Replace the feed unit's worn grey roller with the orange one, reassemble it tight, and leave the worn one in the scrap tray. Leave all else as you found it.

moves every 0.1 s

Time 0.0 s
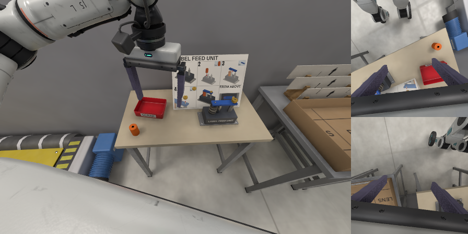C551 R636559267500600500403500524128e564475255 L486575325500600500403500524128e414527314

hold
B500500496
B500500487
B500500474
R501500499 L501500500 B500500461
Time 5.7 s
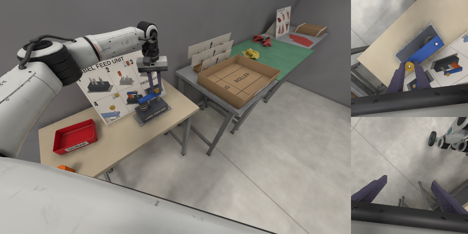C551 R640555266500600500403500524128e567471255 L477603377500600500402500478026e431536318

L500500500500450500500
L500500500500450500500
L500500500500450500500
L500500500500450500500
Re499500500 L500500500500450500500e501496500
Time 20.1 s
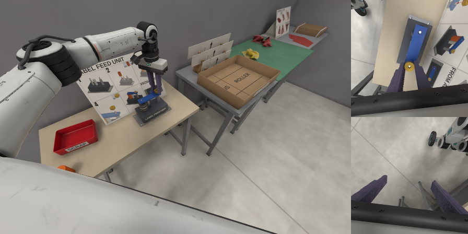C551 R640556266500600500403500524128e567471255 L477604377500600500409500542026e431536318

L500500500500457500500
L500500500500448500500
L500500500499447500500
L500500500499447500500
L500500500500446500500
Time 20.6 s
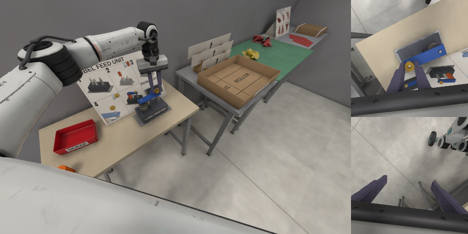C551 R640556266500600500403500524128e567471255 L477604377500600500408500461026e431536318

L500500500500446500500
L500500500500447500500
L500500500500447500500
L500500500500447500500
Re500501500 L500500500500446500500e501496500
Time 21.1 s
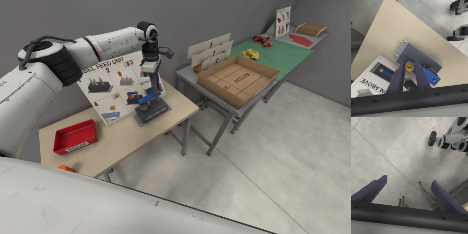C551 R640556266500600500403500524128e567471255 L477603377500600500486500401026e431536318

L500500500499446500500
L500500500499447500500
L500500499500447500500
L500500499500447500500
L500500499499446500500
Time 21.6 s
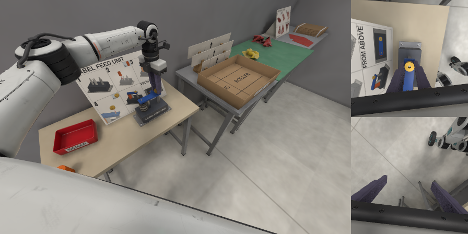C551 R640555266500600500403500524128e567471255 L477603377500600500578500437026e431535318

L500500499500446500500
L500500499500447500500
L500500499499447500500
L500500499500447500500
L500500499500446500500
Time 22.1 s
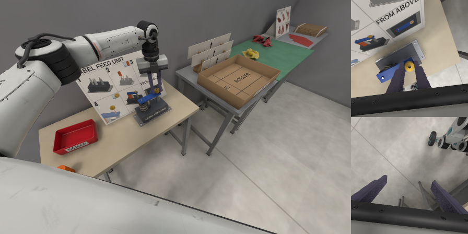C551 R640555266500600500403500524128e567471255 L477603377500600501590500543026e431535318

L500499499499446500500
L500499499500447500500
L500499499500447500500
L500499500500446499500
L500499500500446499500e500496500
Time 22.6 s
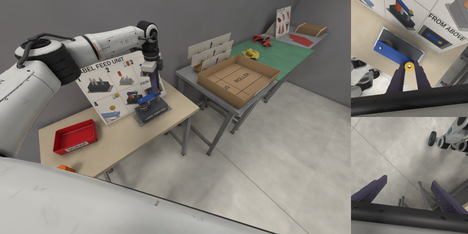C551 R640555266500600500403500524128e567471255 L477603377500600500509500600026e431535318

L500499500500447500500
L500499500500451500514
L500499500500469500509
L500499500500489500500
hold
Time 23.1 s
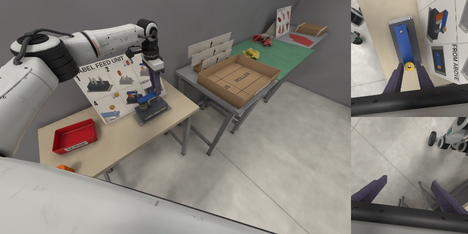C551 R641550264500600500403500525128e568467254 L480597377500600500444500583040e433529318

L500500500
hold
hold
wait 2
L500500500500523500500
L500500500500546500500
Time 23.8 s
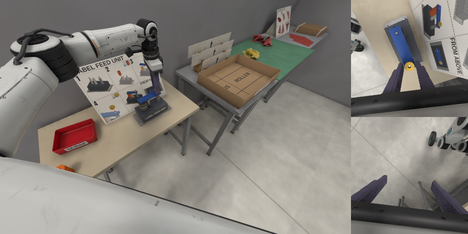C551 R641550264500600500403500525128e568467254 L480597377500600500457500590035e433529318

L500500500500553500500
L500501500500553500500
L500501500500553500500
L500500500500553500500
L500500500500554500500
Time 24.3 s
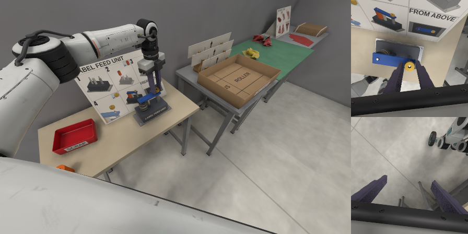C551 R641550264500600500403500525128e568467254 L480597377500600500563500578035e433529318

L500500500500554500500
L500500500500553500500
L500500500500553500500
L500500500500553500500
L500500500500553500500
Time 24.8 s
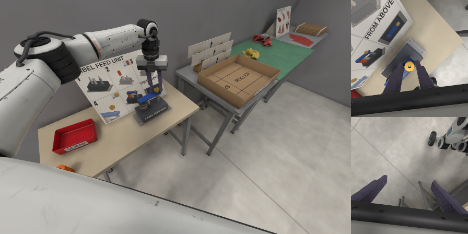C551 R641550264500600500403500525128e568467254 L480597377500600500599500486035e433530318

L500500500500554499500
L500500500500554499500
L500500500500553500500
L500500500500553500500
L500500500500553500500
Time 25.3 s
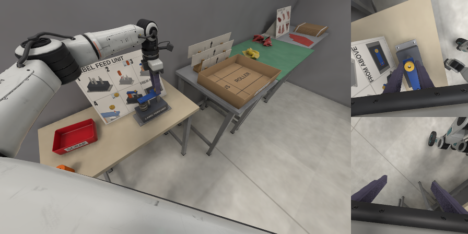C551 R641550264500600500403500525128e568467254 L480598377500600500548500412035e433530318

L500500500500553500500
L500500500500554500500
L500500500500554500500
L500500500500553500500
L500500500500553500500e500497500
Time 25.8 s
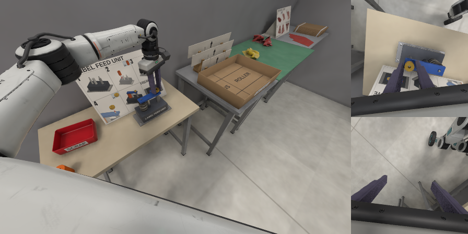C551 R641550264500600500403500525128e568467254 L480598377500600500441500419035e433531318

L500500500500553500500
L500500500500553500500
L500501500500553500500
L500500500500553500500
L500500500500554500500
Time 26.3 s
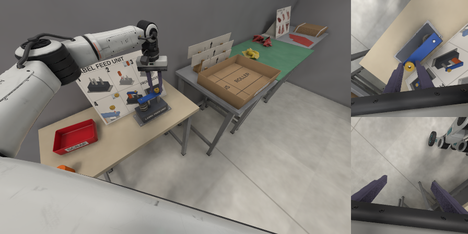C551 R640555266500600500403500524128e567471255 L477603377500600500400500508035e431535318

L500500500500550500500
L500500500500530500500
L500500500500510500500
hold
L500500500500500500465
hold
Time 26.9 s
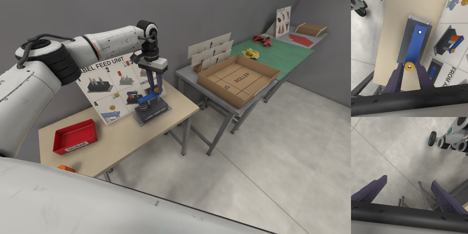C551 R640555266500600500403500524128e567471255 L477603377500600500410500544035e431535318

hold
hold
hold
hold
L500500500500496500500
L500500500500477500500
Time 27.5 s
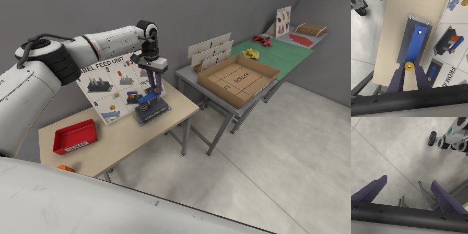C551 R640555266500600500403500524128e567471255 L477603377500600500409500542026e431535318

L500500500500457500500
L500500500500448500500
L500500500499447500500
L500500500499447500500
L500500500500446500500
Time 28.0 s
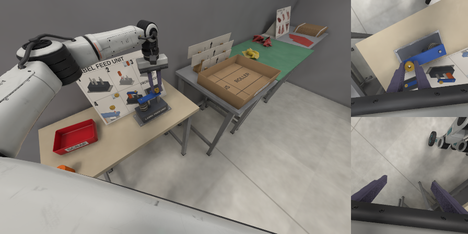C551 R640555266500600500403500524128e567471255 L477603377500600500408500461026e431536318

L500500500500446500500
L500500500500447500500
L500500500500447500500
L500500500500446500500e501496500
L500500500500446500500
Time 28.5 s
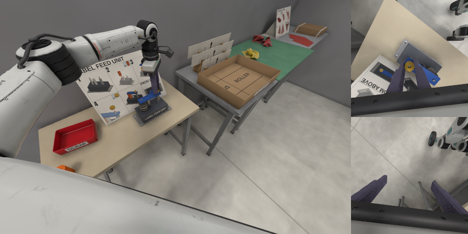C551 R640555266500600500403500524128e567471255 L477603377500600500486500401026e431535318

L500500500500447500500
L500500500500447500500
L500500499500447500500
L500500499499447500500
L500500499499446500500
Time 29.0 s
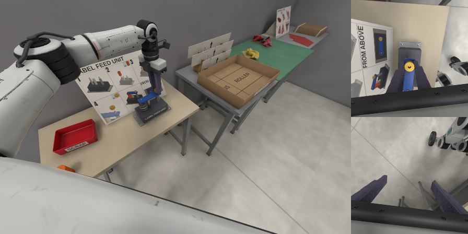C551 R640555266500600500403500524128e567471255 L477602377500600500584500445026e431535318

L500500499500446500500
L500500499500447500500
L500500499500447500500
L500500499500446500500
L500499499500446500500
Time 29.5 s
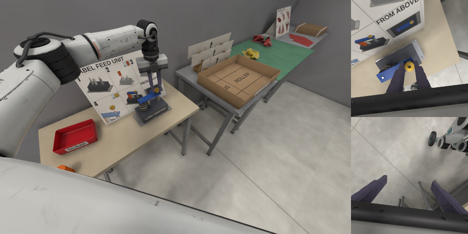C551 R640555266500600500403500524128e567471255 L477602377500600500594500534026e431535318

L500499499500447500500
L500499499500447500500
L500499500500447500500
L500499500500447500500
L500499500500446500500
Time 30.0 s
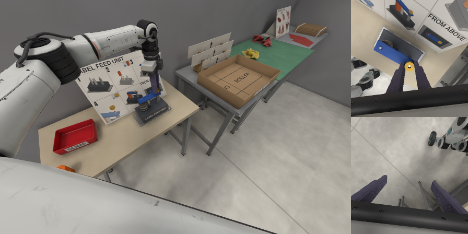C551 R640555266500600500403500524128e567471255 L477602377500600500510500600026e431535318

L500499500500446500500e501495500
L500499500500450500515
L500499500500470500509
L500500500500490500500
hold
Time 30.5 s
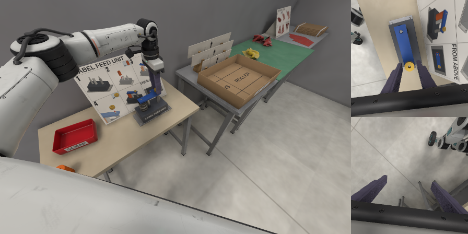C551 R641550264500600500403500525128e568467254 L480597377500600500445500583041e433528318

hold
hold
hold
hold
hold
hold
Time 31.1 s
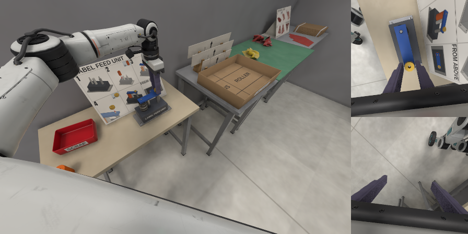C551 R641550264500600500403500525128e568467254 L480597377500600500445500583035e433529318

L500500500500522500500
L500500500500545500500
L500500500500552500500
L500500500500553500500
L500500500500553500500
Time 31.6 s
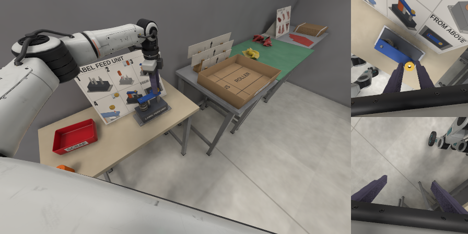C551 R641550264500600500403500525128e568467254 L480597377500600500526500596035e433529318

L500500500500553500500
L500500500500553500500
L500500500500553500500
L500500500500553500500
L500500500500553500500
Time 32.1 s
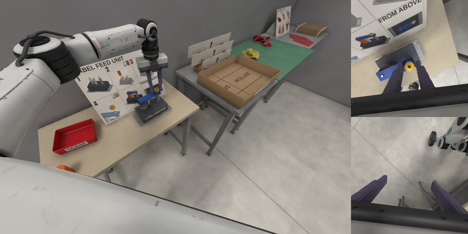C551 R641550264500600500403500525128e568467254 L480597377500600500596500528035e433530318

L500500500500552500500
L500500500500552500500
L500500500500553499500
L500500500500553499500
L500500500500553500500
